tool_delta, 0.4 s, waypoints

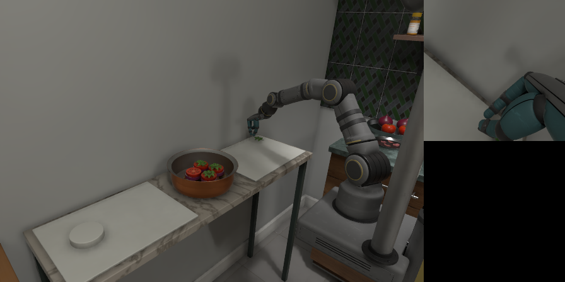R 205 521 1309, -1 100 1, -63 -1 77, 0, tips 13 29 104, 14 46 106, 5 37 62. Base. Camera 586, 1 40 92, 100 -2 0

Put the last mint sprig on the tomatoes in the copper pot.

R466508478500500520519t500486500i499518500m500500500 B500499500
